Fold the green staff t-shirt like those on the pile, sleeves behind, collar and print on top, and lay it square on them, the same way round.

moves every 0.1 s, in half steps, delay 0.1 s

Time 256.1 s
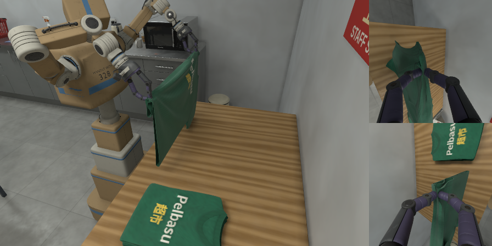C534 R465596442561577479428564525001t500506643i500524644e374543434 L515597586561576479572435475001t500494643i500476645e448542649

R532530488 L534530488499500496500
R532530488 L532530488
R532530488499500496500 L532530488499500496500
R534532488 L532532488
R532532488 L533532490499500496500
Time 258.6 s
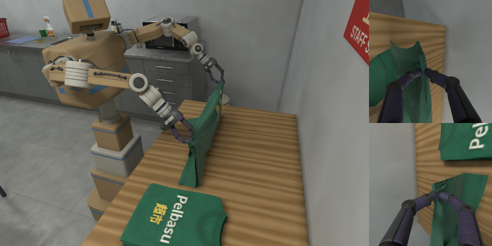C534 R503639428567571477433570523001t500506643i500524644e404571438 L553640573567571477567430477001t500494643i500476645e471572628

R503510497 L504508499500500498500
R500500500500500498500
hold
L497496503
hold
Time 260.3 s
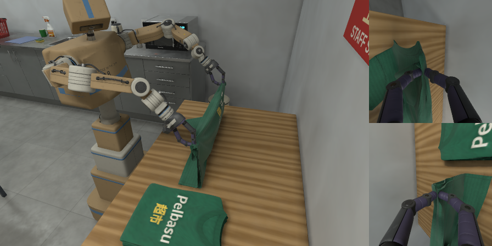C534 R505642428567571477433571523001t500506643i500524644e405574438 L555642572567571477567429477001t500494643i500476645e471574627

R481516506 L481518508
R481518506 L479518509
R479522507 L476520510
R479524507 L475522508
R477524507 L473526508
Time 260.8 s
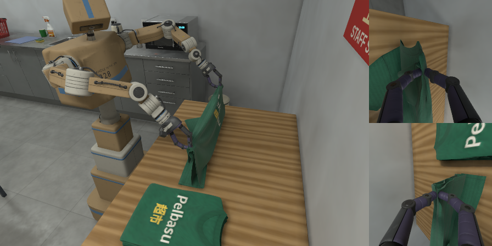C534 R501648429567570477433571523001t500506643i500524644e403576435 L550648574567571477567429477001t500494643i500476645e471575631

R475526508 L472528511
R473528508 L470530513
R472530511 L468530512
R470532511 L466530512
R469532509 L466532512
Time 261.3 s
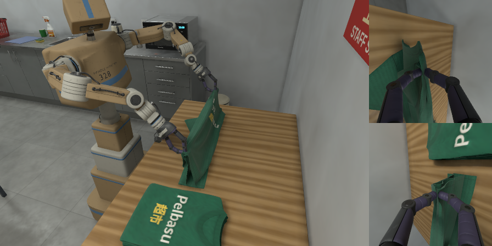C534 R494657432567571477433571523001t500506643i500524644e400580431 L542657577567570477567429477001t500494643i500476645e471579636

R469534509500500502500 L466534512500500502500e498530517
R469534509 L466532512e497526515
R470532511 L464534512e497524513
R468532512 L464532512
R467532510500500502500 L464532512500500502500
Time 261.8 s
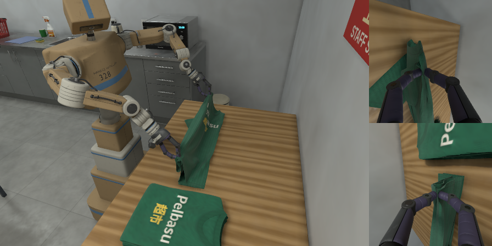C534 R488665434566571477433570523001t500506643i500524644e398584429 L534666580566571477567430477001t500494643i500476645e470584640

R469530509e492524492 L466530512
R472532511e492528494 L466532512
R471530509e492522494 L466530512
R471530509500500502500e495520497 L466528512500500502500e495528513
R473526508 L470524511e493530516
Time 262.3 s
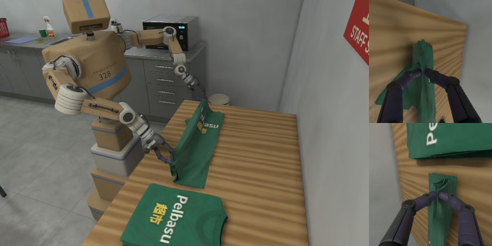C534 R480674436566572477432569523001t500506643i500524644e395589427 L526674583566572478568430477001t500494643i500476645e469588643

R476524510 L472524511e495526513
R476522510 L474522510
R477520507500500502500 L473520508500502502500
R479518507 L475518508
R481516506 L479516507
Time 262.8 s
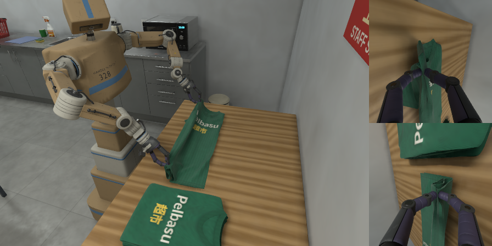C534 R474681438564573477431568524001t500506643i500524644e393593426 L519681585565573477569432476001t500494643i500476645e468594647

R484512504 L481514506
R490506502e496514499 L489506505
hold
hold
hold
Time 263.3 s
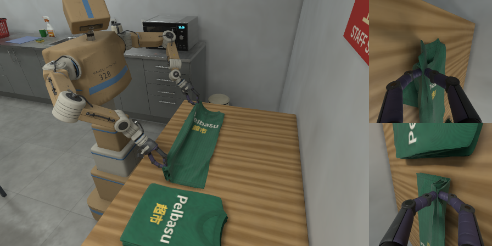C534 R472684439564573477431568524001t500506643i500524644e392596426 L516684586564573477569432476001t500494643i500476645e467596648

hold
hold
hold
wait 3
R498498500
R494504501 L495502503
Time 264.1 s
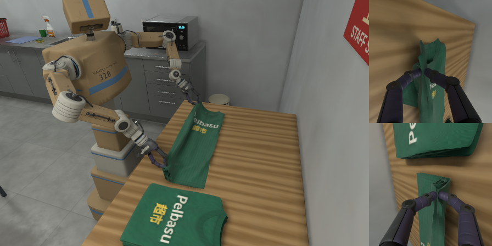C534 R472683439564573477431568524001t500506643i500524644e392596426 L516683586564573477569432476001t500494643i500476645e467596648

R492510502 L491508504
R488514503500500502500 L485514506500498502500
R488516503 L483516506e497518503
R486518503 L483516506e495520505
R484518504e494520499 L481518508502500501500e495520503
